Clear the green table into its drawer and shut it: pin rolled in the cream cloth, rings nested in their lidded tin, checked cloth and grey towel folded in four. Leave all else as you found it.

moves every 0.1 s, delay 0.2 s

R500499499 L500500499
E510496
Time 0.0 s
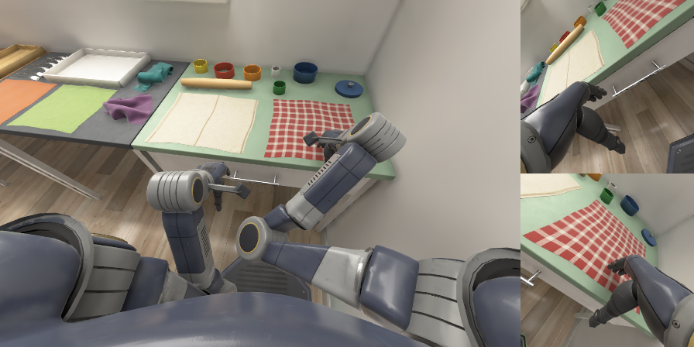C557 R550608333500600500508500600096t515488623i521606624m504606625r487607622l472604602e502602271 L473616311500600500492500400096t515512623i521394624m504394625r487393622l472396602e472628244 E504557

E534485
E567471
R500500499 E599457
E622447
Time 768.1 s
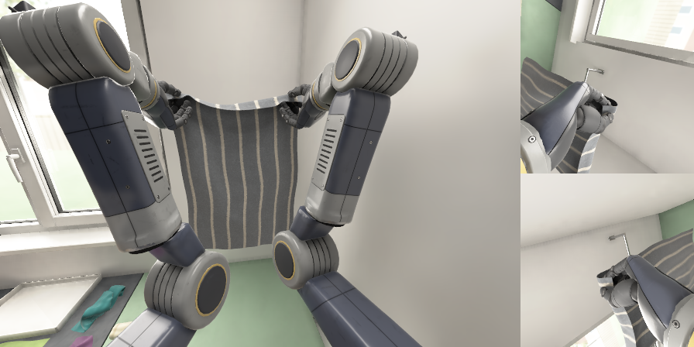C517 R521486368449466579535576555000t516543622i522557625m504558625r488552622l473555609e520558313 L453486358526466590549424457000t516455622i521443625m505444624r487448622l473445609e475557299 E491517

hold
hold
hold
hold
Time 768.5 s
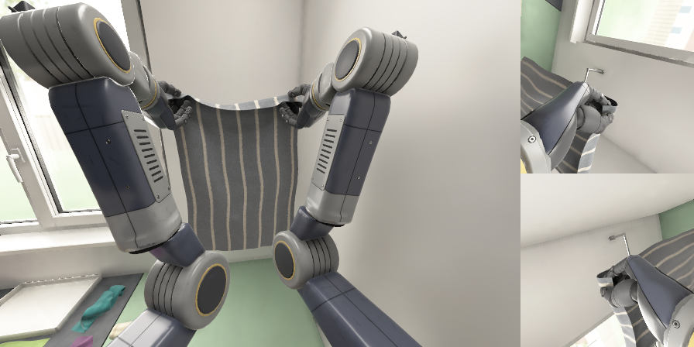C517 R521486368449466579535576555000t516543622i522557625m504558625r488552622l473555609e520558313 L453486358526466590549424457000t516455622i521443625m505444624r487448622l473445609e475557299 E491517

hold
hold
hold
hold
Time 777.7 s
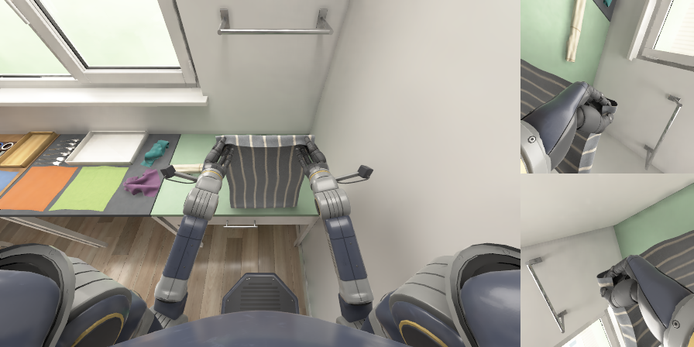C554 R539599355462469587543578546000t516543622i521557625m504558625r488552622l473555609e558632231 L471599355539470587542422454000t516455622i521443625m505444624r487448622l473445609e444632234 E500554

R500509510497500500500 L499509510497500500500
R501509510497500500500 L499509510497500500500
R500506506 L500506506
hold
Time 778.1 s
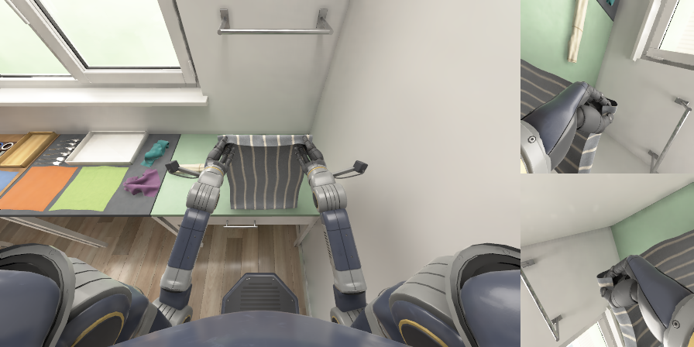C554 R539603360462473589543580543000t516543622i521557625m504558625r488552622l473555609e555632235 L471603360539473588542420457000t516455622i521443625m505444624r487448622l473445609e445632238 E500554

hold
hold
hold
hold
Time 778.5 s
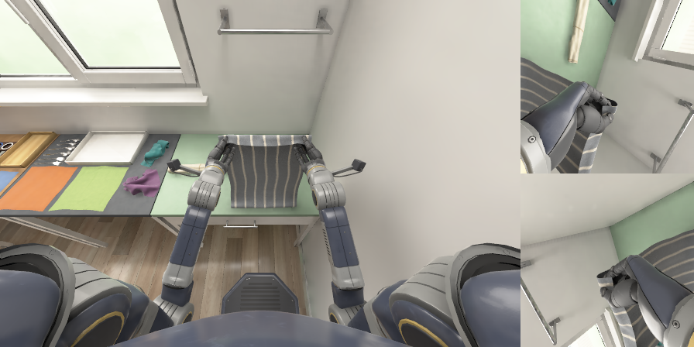C554 R539604361462474589543580542000t516543622i521557625m504558625r488552622l473555609e555632236 L471605361539474588542420458000t516455622i521443625m505444624r487448622l473445609e446633239 E500554

R500500500
L500500500
R501500499
hold
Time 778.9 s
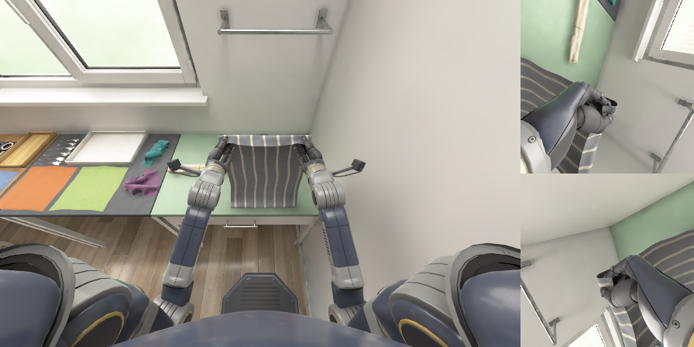C554 R539605361462474589543580542000t516543622i521557625m504558625r488552622l473555609e554632236 L471605361539474588542420458000t516455622i521443625m505444624r487448622l473445609e446633239 E500554

hold
hold
hold
hold
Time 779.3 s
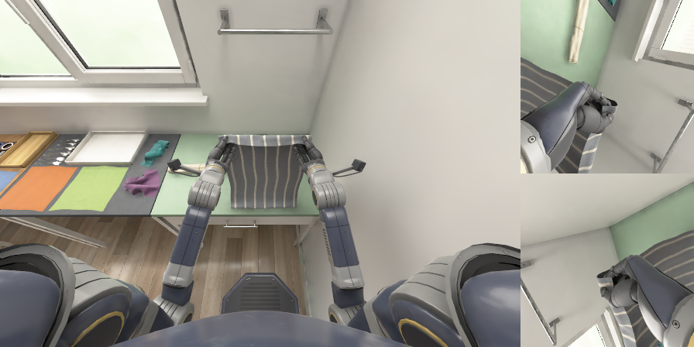C554 R539605361462474589543580542000t516543622i521557625m504558625r488552622l473555609e554632236 L471605362539474588542420458000t516455622i521443625m505444624r487448622l473445609e446633239 E500554

R499504504499500500500 L500505504499500500500
R500509510497500500500 L500510509498500500500
R500511512497500500500 L499511512497500500500
R500511512497500500500 L500511513497500500500
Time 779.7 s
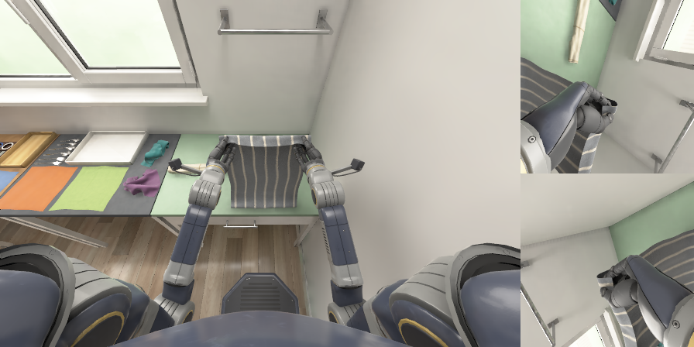C554 R539607364462476589543581540000t516543622i521557625m504558625r488552622l473555609e553633239 L471607364539476589542419459000t516455622i521443625m505444624r487448622l473445609e447633241 E500554

R500512512497500500500 L500511512497500500500
R500511511497500500500 L500511511497500500500
R500511511497500500500 L500511510497500500500
R501511511497500500500 L500511511497500500500
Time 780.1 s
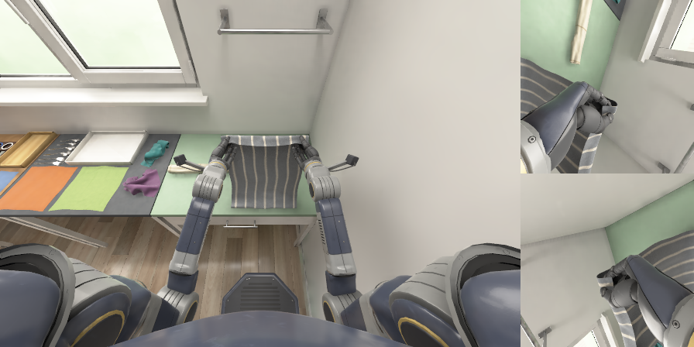C554 R539612369462479590543582537000t516543622i521557625m504558625r488552622l473555609e551633243 L471612369540480590542417463000t516455622i521443625m505444624r487448622l473445609e448633245 E500554

R501511512497500500500 L499511512497500500500
R500511512497500500500 L499511512497500500500
R499511511497500500500 L500511511497500500500
R500511511497500500500 L500511511497500500500
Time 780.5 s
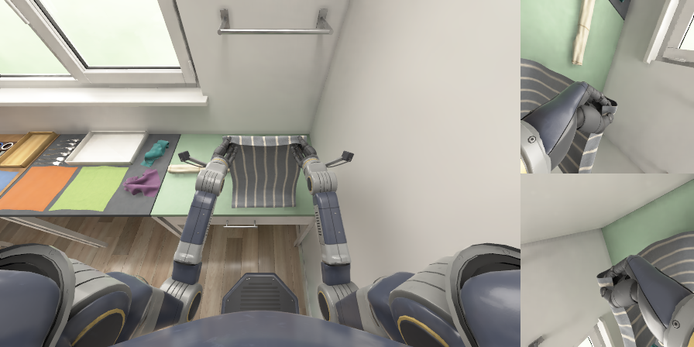C554 R539618375462484591543584533000t516543622i522557625m504558625r488552622l473555609e549633248 L471618375540484590542416467000t516455622i521443625m505444624r487448622l473445609e450633249 E500554

R500511511497500500500 L500511511497500500500
R500511511497500500500 L500511512497500500500
R500511512497500500500 L500511512497500500500
R500511512497500500500 L500511511497500500500
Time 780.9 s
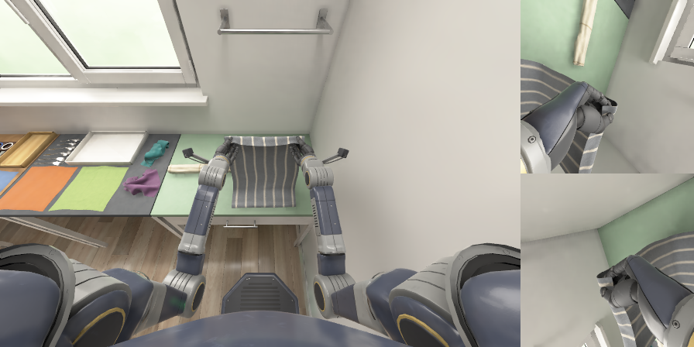C554 R539623380462488592543586529000t516543622i522557625m504558625r488552622l473555609e547632252 L471623381540488591542414470000t516455622i521443625m505444624r487448622l473445609e452632254 E500554

R500511511497500500500 L500511511497500500500
R500511511497500500500 L500511511498500500500
R500511512497500500500 L500511511497500500500
R500510512497500500500 L500511512497500500500
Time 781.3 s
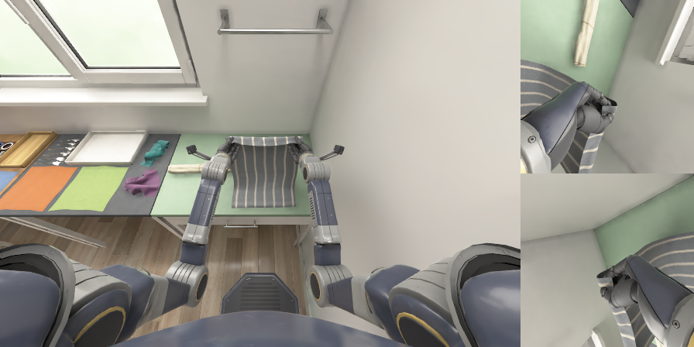C554 R539629386462492592543587525000t516543622i522557625m504558625r488552622l473555609e545631257 L471628386540492591542413474000t516455622i521443625m505444624r487448622l473445609e453631259 E500554

R501511511497500500500 L500511512497500500500
R500511511497500500500 L500511511497500500500
R500511511 L500511511497500500500
R500511511497500500500 L499511511497500500500
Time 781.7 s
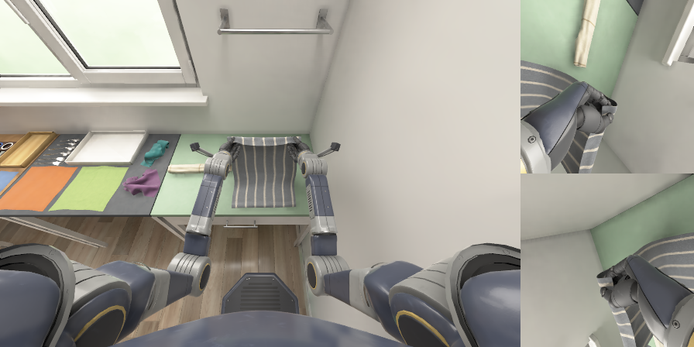C554 R539634391462496592543588522000t516543622i522557625m504558625r488552622l473555609e544630263 L471634392540496592542412478000t516455622i521443625m505444624r487448622l473445609e454630264 E500554

R501511512497500500500 L499511512497500500500
R500510512497500500500 L500511512497500500500
R500511511497501500500 L500511511497500501500
R500511511497501500500 L500511511497500501500
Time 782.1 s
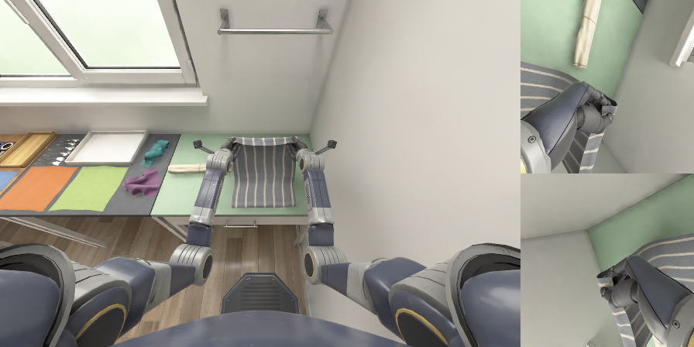C554 R540639397462500592542589518000t516543622i522557625m504558625r488552622l473555609e543628268 L471639398540500592542411482000t516455622i521443625m505444624r487448622l473445609e455628269 E500554

R501511511497500500500 L500511511497500500500
R501510512497500500500 L500511512497500500500
R500511512497500500500 L499511512497500500500
R500511512497500500500 L500510511497500500500
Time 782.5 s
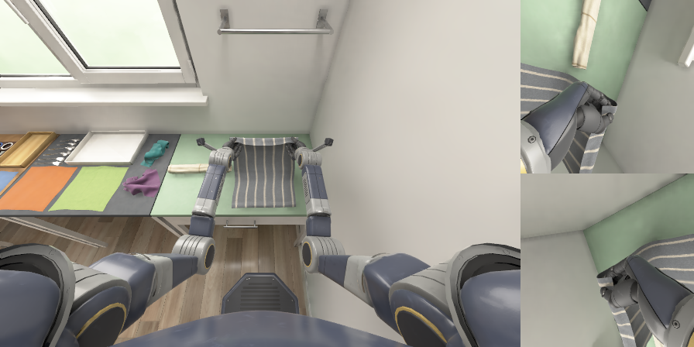C554 R540644403462504593542589514000t516543622i522557625m504558625r488552622l473555609e542625274 L471645403540504592543411486000t516455622i521443625m505444624r487448622l473445609e456625275 E500554

R500511511497500500500 L500511511497500500500
R500509510497500499500 L500510510497500500500
R500505506 L499506506
hold
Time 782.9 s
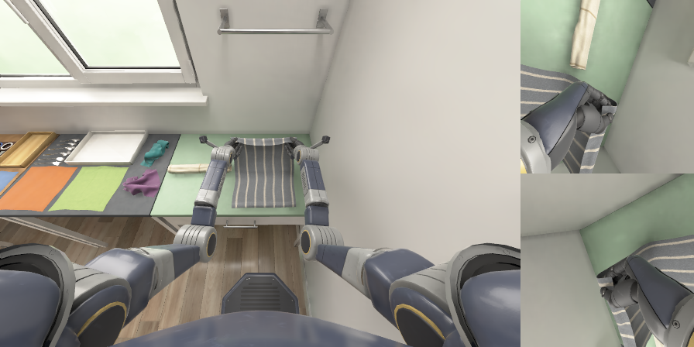C554 R540649408462507592543590510000t516543622i522557625m504558625r488552622l473555609e541623279 L471649408540508591543410489000t516455622i521443625m505444624r487448622l473445609e457623280 E500554

hold
hold
hold
hold
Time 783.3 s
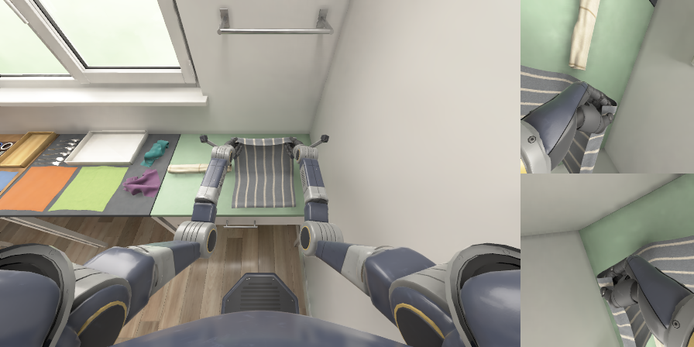C554 R540650409462508592543590509000t516543622i522557625m504558625r488552622l473555609e541621281 L471650409540509591543410490000t516455622i521443625m505444624r487448622l473445609e457622282 E500554

R500500499
hold
hold
hold
R500498502 L500498502
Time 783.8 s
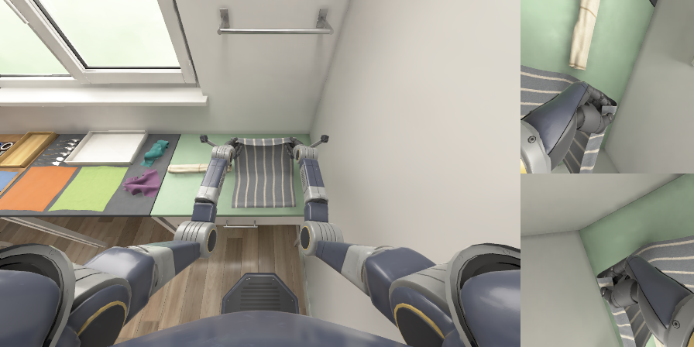C554 R540650409462508592543590509000t516543622i522557625m504558625r488552622l473555609e541621281 L471650409540509591543410490000t516455622i521443625m505444624r487448622l473445609e457622282 E500554

R500498506 L500498506
R500498508500500501500 L500498508
R500498507 L500499507
R500498507 L500497507
R500498506 L500497507
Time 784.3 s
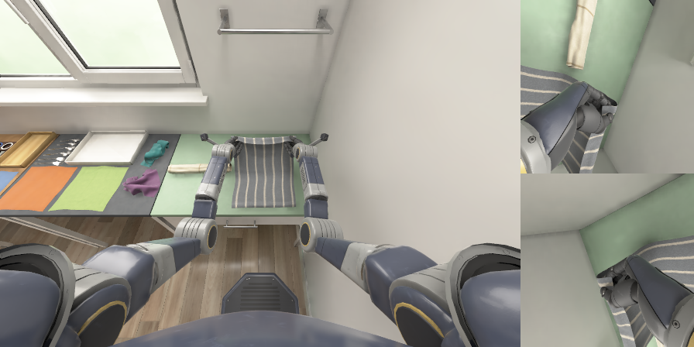C554 R540650411462508592543590509000t516543622i522557625m504558625r488552622l473555609e541620284 L471650412540509591543410490000t516455622i521443625m505444624r487448622l473445609e458620284 E500554

R500497506 L500497507
R500498506 L500498507500499500500
R500497507 L500497507
R500498507 L501498507
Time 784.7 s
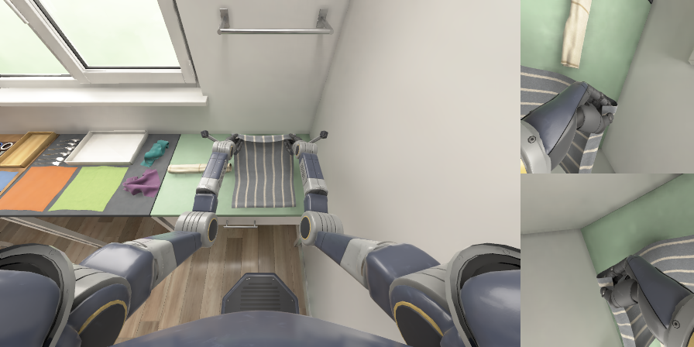C554 R540649415462508592542590509000t516543622i522557625m504558625r488552622l473555609e541617288 L471649416540509591543410490000t516455622i521443625m505444624r487448622l473445609e458617289 E500554

R500498507 L500497507
R500498506 L500498506
L500498503
R500499500
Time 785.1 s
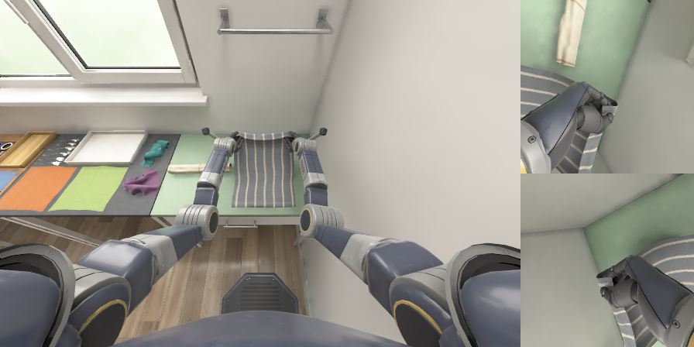C554 R540649418462508592542590509000t516543622i522557625m504558625r488552622l473555609e541614291 L471649419539509592543410490000t516455622i521443625m505444624r487448622l473445609e458614292 E500554

hold
R500498498
hold
hold
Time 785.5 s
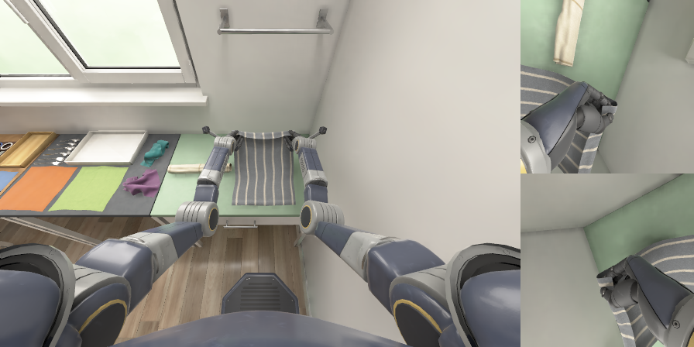C554 R540649420462508592542590509000t516543622i522557625m504558625r488552622l473555609e541613292 L472649420539509592543410490000t516455622i521443625m505444624r487448622l473445609e459613293 E500554

hold
hold
hold
hold
hold
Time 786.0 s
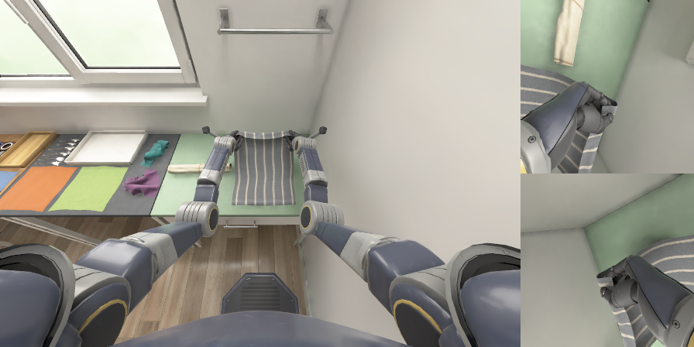C554 R540649419462508592542590509000t516543622i522557625m504558625r488552622l473555609e541613292 L472649420539509592543410490000t516455622i521443625m505444624r487448622l473445609e459613293 E500554

R500501492499500500500 L500500492
R501503486 L500502486499500499500
R501503483498500500500 L500503483498500499500
R500502483 L501503483498500500500
R500503483498499501500 L501504483
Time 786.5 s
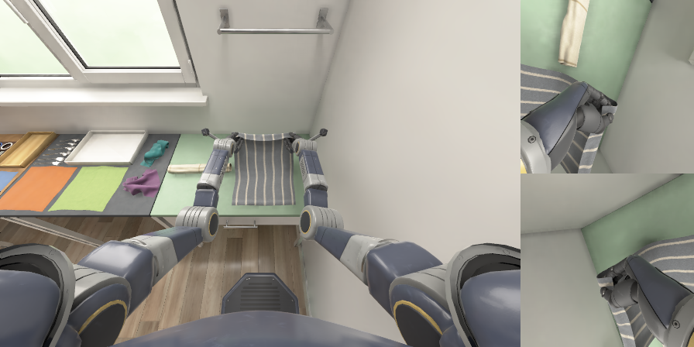C554 R540650416462510592542590508000t516543622i522557625m504558625r488552622l473555609e541615289 L471649416539509592542410491000t516455622i521443625m505444624r487448622l473445609e459615290 E500554

R501504484 L500504484498500500500
R500504485499500500500 L500505484
R500506484498500500500 L501506484498501500500
R500507484498500500500 L500507484498501500500
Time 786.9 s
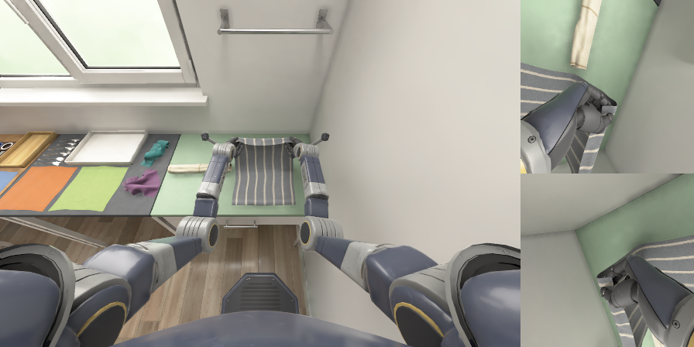C554 R540652409462512592542591505000t516543622i522557625m504558625r488552622l473555609e541621282 L472652409539512591542409494000t516455622i521443625m505444624r487448622l473445609e458621283 E500554

R500509485498500500500 L500508485498500500500
R500510486497500500500 L500510485498500500500
R500510486497500500500 L500510486497500500500
R500511485497500500500 L500511486497500500500
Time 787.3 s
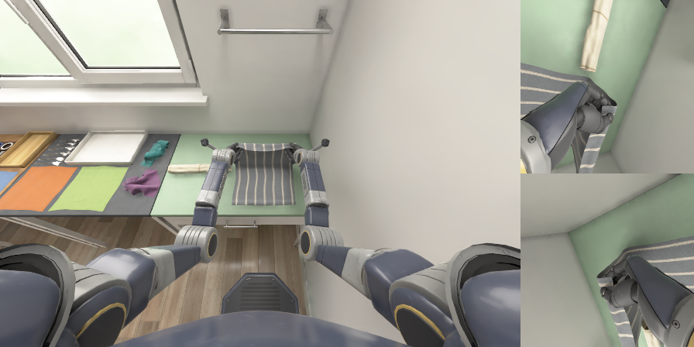C554 R540656403462516591542591502000t516543622i522557625m504558625r488552622l473555609e541623278 L472656403540515590542409497000t516455622i521443625m505444624r487448622l473445609e458624278 E500554

R500511485498500500500 L500511486498500500500
R500511485498500500500 L500511485498500500500
R500510486498500500500 L500510485497500500500
R500511486497500500500 L500511485497500500500
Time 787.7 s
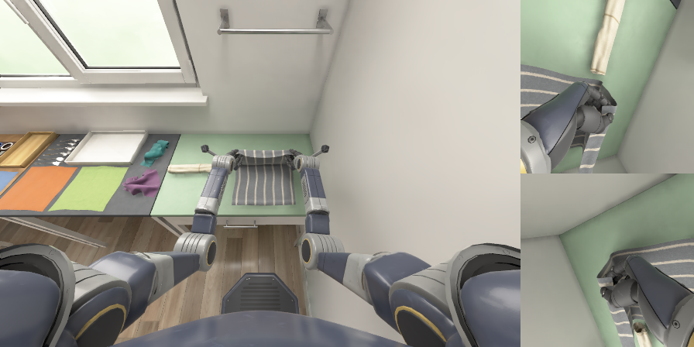C554 R540661396462519590542591498000t516543622i522557625m504558625r488552622l473555609e542626273 L472661397540519590542409501000t516455622i521443625m505444624r487448622l473445609e457626274 E500554

R500510486497500500500 L500510486498500500500
R500511485497500500500 L500511486497500500500
R499511485498500500500 L500511486497500500500
R500511485498500500500 L500511485498500500500
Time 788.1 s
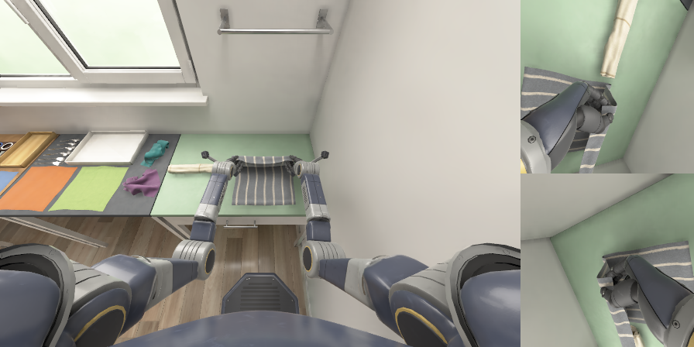C554 R540666391462523590542591495000t516543622i522557625m504558625r488552622l473555609e542627270 L472666392540522589542409504000t516455622i521443625m505444624r487448622l473445609e457627271 E500554

R500510486497500500500 L500510485498500500500
R500511486497500500500 L500511485497500500500
R500510486498499500500 L501511486497500500500
R500511485497499500500 L501511486497500500500
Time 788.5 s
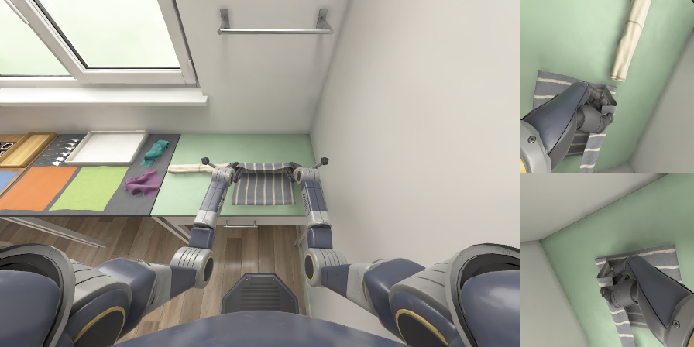C554 R540672385462527588542591491000t516543622i522557625m504558625r488552622l473555609e543629264 L472671385539527588542410508000t516455622i521443625m505444624r487448622l473445609e456629265 E500554

R499511485497500500500 L500510486498500500500
R500511485497500500500 L499511485498500500500
R500510486498500500500 L500511485497500500500
R500510486498500500500 L500511486497500500500
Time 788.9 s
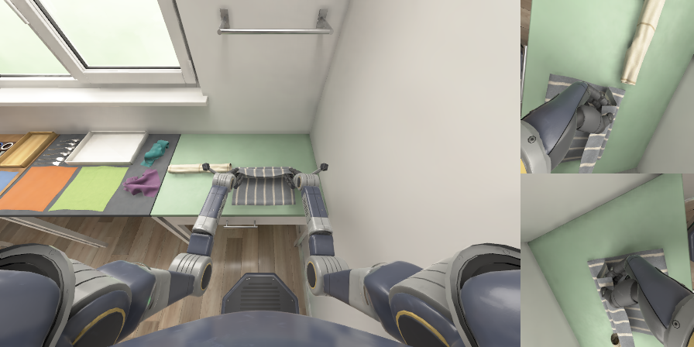C554 R540677379461530587542590487000t516543622i522557625m504558625r488552622l473555609e544630260 L472677379539530587542410512000t516455622i521443625m505444624r487448622l473445609e455630261 E500554

R500511486498500500500 L500511486498500500500
R500511486497500500500 L500510486498500500500
R499511486497500500500 L500511486497500500500
R500511485497500500500m500495498 L500511486497500500500
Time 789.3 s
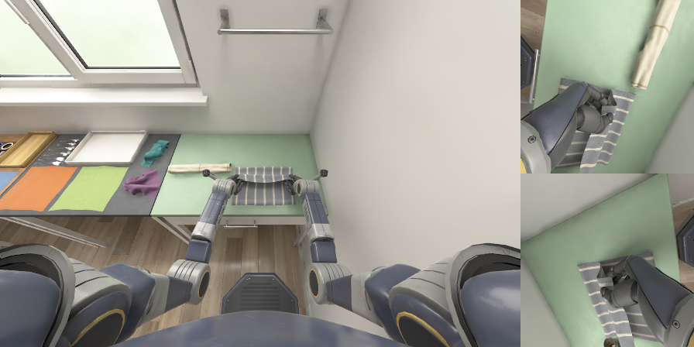C554 R540682374461533586542590484000t516543622i522557625m504558625r488552622l473555609e545631257 L472681374539533586542411515000t516455622i521443625m505444624r487448622l473445609e454631259 E500554

R500511485497500500500 L500511485497500500500
R500510486498500500500 L500510485498500500500
R500511486498500500500 L500511486498500500500
R500511486497500500500 L500511486497500500500
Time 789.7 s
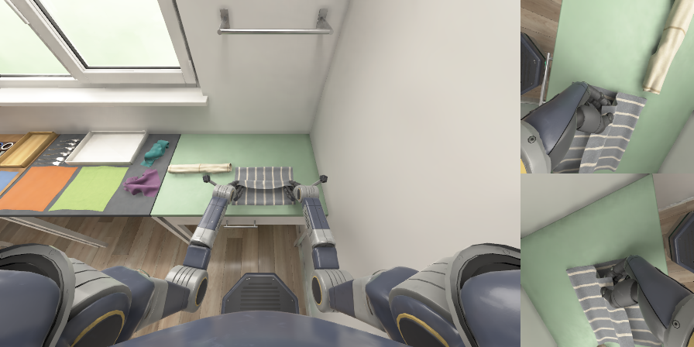C554 R540687367461537584541589480000t516543622i522557625m504558625r488552622l473555609e547632252 L472687367539537584542411519000t516455622i521443625m505444624r487448622l473445609e452632254 E500554

R500511486497500500500 L500510486497500500500
R500510487498500500500 L500510487497500500500
R500509488498500500500 L500509488
R500508488497500500500 L500508489498500500500
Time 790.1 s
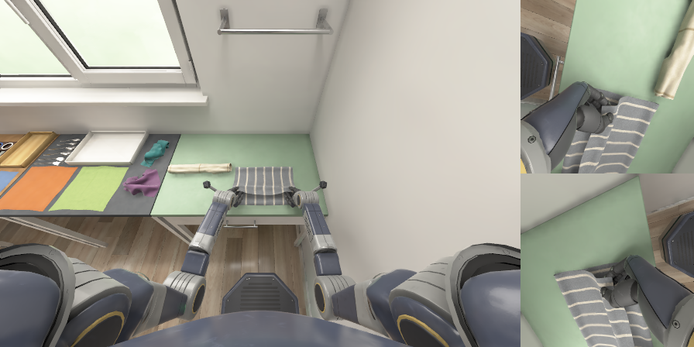C554 R540692361461540583541588477000t516543622i522557625m504558625r488552622l473555609e548632249 L472692362539541582542412523000t516455622i521443625m505444624r487448622l473445609e451632251 E500554

R500507490497500500500 L500507490497500500500
R499505492498500500500 L500506492497500500500
R499505493498500500500 L500505493498500500500
R500505493497500500500 L500505493498500500500
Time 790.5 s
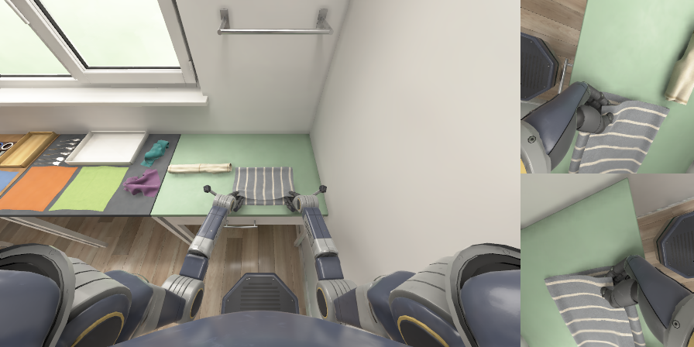C554 R540696357461543581541587473000t516543622i522557625m504558625r488552622l473555609e549633247 L472696358539544581542413526000t516455622i521443625m505444624r487448622l473445609e451633250 E500554

R500505493 L500505493498500500500
R500504493498500500500 L500504493497500500500
R500504494498500500500 L500504494
R500502496 L500502496
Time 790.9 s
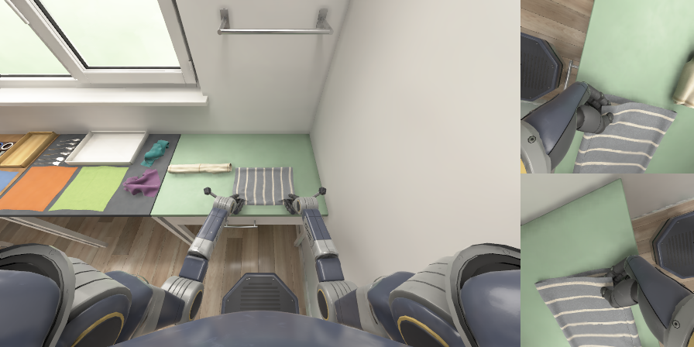C554 R540698355461546580541586470000t516543622i522557625m504558625r488552622l473555609e549633246 L472698355539547579542414530000t516455622i521443625m505444624r487448622l473445609e450633249 E500554

R500501498499500500500
hold
hold
hold
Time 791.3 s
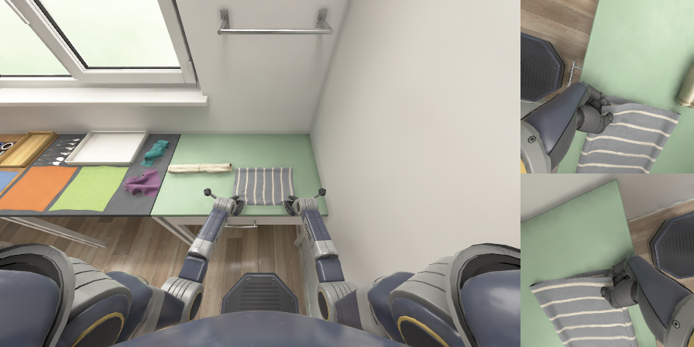C554 R540699354461548579541586469000t516543622i522557625m504558625r488552622l473555609e549633247 L472699354539547579542415530000t516455622i521443625m505444624r487448622l473445609e450633248 E500554

R500499499
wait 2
R500498498 L500499498
R501497497 L500498498499501500500
R501497497 L500497497
R501497498501500499500 L499496497
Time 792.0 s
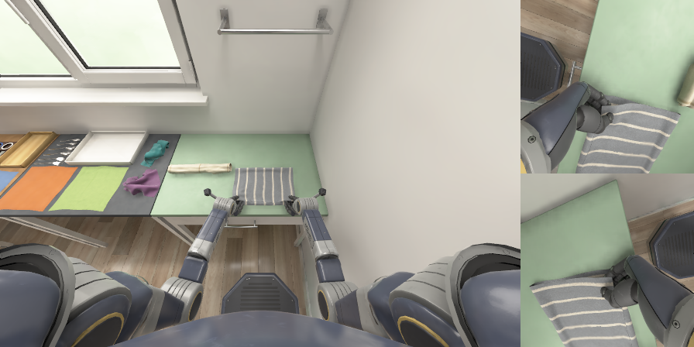C554 R540699353461548579541585469000t516543622i522557625m504558625r488552622l473555609e549633246 L472699354539547579542415530000t516455622i521443625m505444624r487448622l473445609e450633248 E500554

R501497498 L500497497
R501497497 L500498497
R501498497 L500498497
R500498497 L500498497
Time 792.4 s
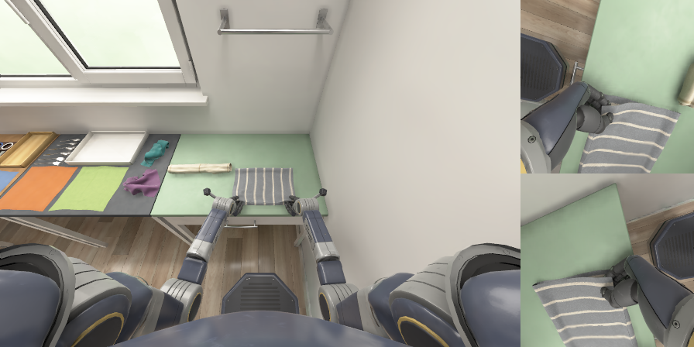C554 R540697353462547579542585469000t516543622i522557625m504558625r488552622l473555609e550633245 L472698353540548578543415531000t516455622i521443625m505444624r487448622l473445609e450633247 E500554

R500499497 L500499498
L500500498
R500501498 L500501498
R500501498 L500502498
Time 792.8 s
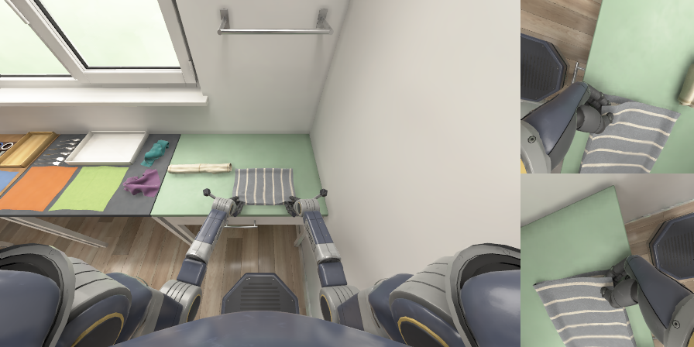C554 R540697352462547579542585469000t516543622i522557625m504558625r488552622l473555609e550633244 L472697352540548578543415531000t516455622i521443625m505444624r487448622l473445609e450633247 E500554

R500502497 L500502497
R500502498 L500502498
R500502498 L500502498
R500502498 L499502498
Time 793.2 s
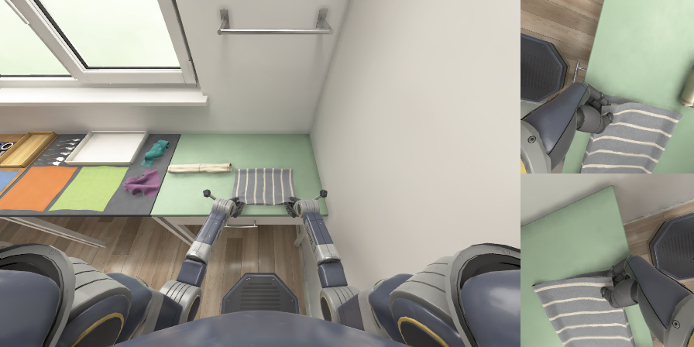C554 R540698351462547579542585469000t516543622i522557625m504558625r488552622l473555609e551633244 L472698352540548578543415531000t516455622i521443625m505444624r487448622l473445609e449633246 E500554

R500503498 L499502498
R500502498 L500502498
hold
hold
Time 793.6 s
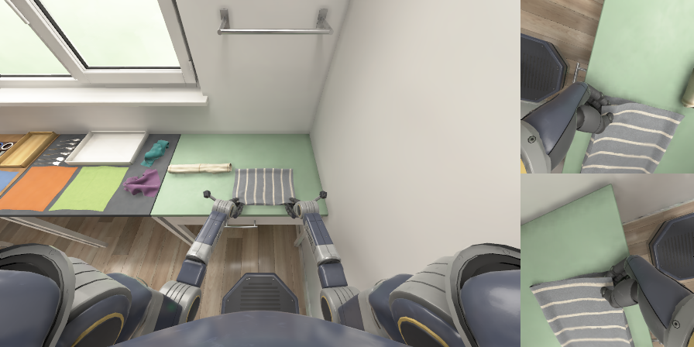C554 R540700351462547579542585469000t516543622i522557625m504558625r488552622l473555609e551633244 L471699352540548578543415530000t516455622i521443625m505444624r487448622l473445609e449633246 E500554

L500500499
R500500499
hold
R500498499t501507498i499493498m500496499r500502500l500501500 L500498500t501494498i499507498m500501500r500498500l500499500
R499497500t500497500i499499499m500500499r500506500l500506500 L501497500t500504501i500500499m500498501r500494500l499494500
R498497500t499491502i500503500m500502500r500508500 L502497500t499511502i500497500m499495501r500492500l499492500
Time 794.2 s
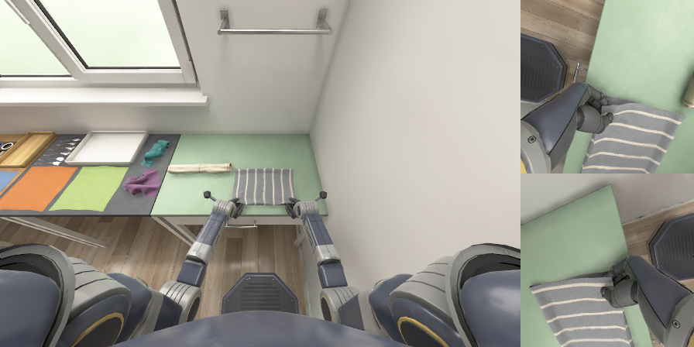C554 R541700351462547579542585469000t516543622i522557625m504558625r488552622l473555609e551633244 L472700351540548578543415531000t516455622i521443625m505444624r487448622l473445609e449633246 E500554

R498497500t499490502i500505500m500503500r500507500l500507500 L502497500t500512502i500496500r500493500l500493500
R499497500t500490502i500507501m500505501r500506500l500506500 L501497500t500511502i500494501m500495500r500494500l500494500
R499497500r500504500l500505500 L501497500m500496500r500496500
R499497501t500495500i500504500m500504500r500504500l500505500 L501497500t500505500i500496500m500496500r500496500l500496500
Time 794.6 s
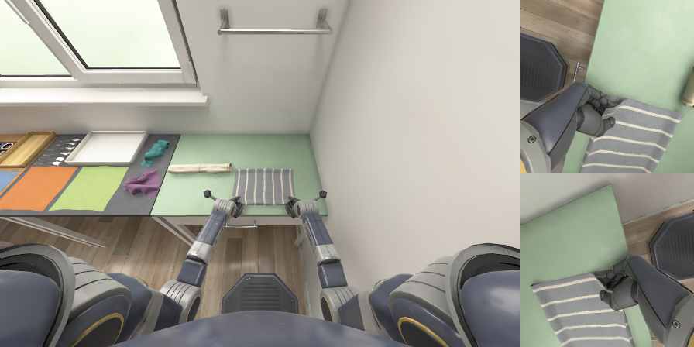C554 R540699351462547579542585469011t515534624i521560625m504560625r488561622l472562609e551633244 L472699352540548578543415531011t515466624i521440625m504440625r487440622l472437609e449633246 E500554

R499497501r500503500 L501497500i500497500m500497500r500497500l500497500
R499497500t500496500i500504500m500504500r500504500l500504500 L501497500t500504500i500496500m500496500r500496500l500496500
R499497499 L501497499
R500498496 L500498497
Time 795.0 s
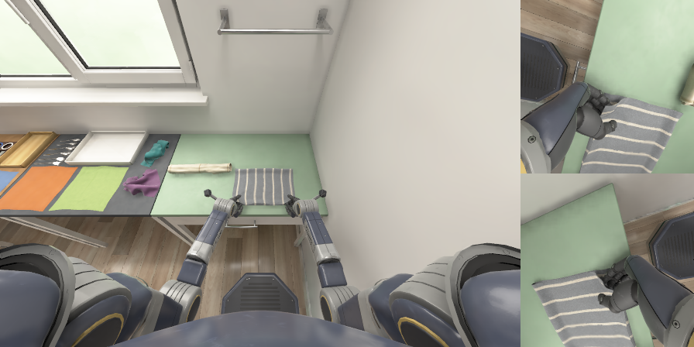C554 R540697352462547579542585469022t515528624i521566626m504565625r488566622l472568609e550633244 L473698352540548578543415531022t515472624i521434625m504434625r487434622l472432609e450633247 E500554

R502499494 L498499494
R503500493 L497500492
R503500492r500501500 L497500492r500499500l500499500
R503499492 L497499493
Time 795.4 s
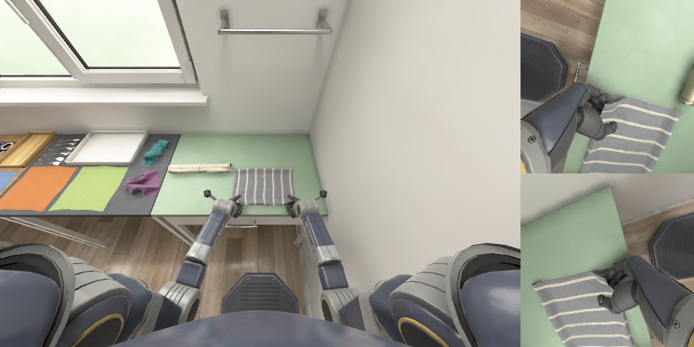C554 R540697350462547579542585469026t515526624i521568626m504567626r488568622l472570609e551633242 L472697350540548578543415531026t515474625i521433625m504432625r487432622l472430609e449633245 E500554

R502499493 L497499493
R502500493 L497500493
R503500493t500499500m500501500l500501500 L497500493i500499500m500499500
R503500493 L497500492
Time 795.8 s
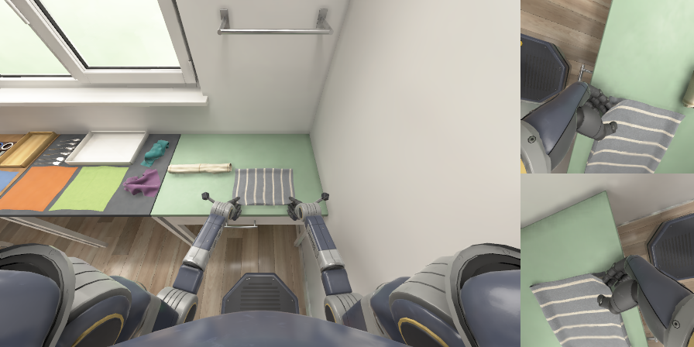C554 R541697347462547579542585469026t515526624i521568626m504567626r488569622l472570609e553633239 L471697348540548578543415531026t515474625i521433625m504432625r487432622l473430609e448633242 E500554

R503500492 L497500492
R503499492 L497499493
R503499493 L497499493
R503500493 L497500493
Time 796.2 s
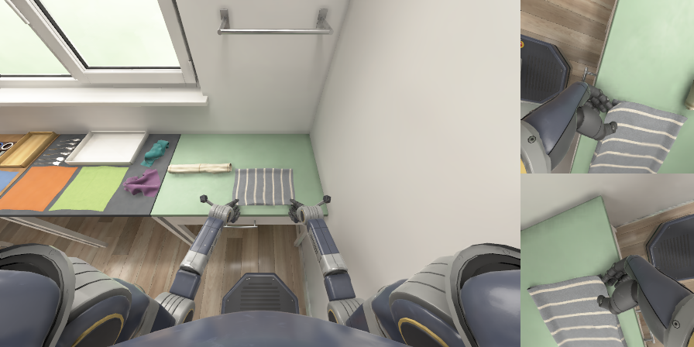C554 R543697344462547579542585469027t515525624i521568626m504568626r488569622l472570609e554632236 L469697345540548578543415530027t515474625i521432625m504432625r487431622l473430609e446633239 E500554

R503499493 L497499493
R502497492 L497497491
R502495490 L497495490
R503493489 L497493490
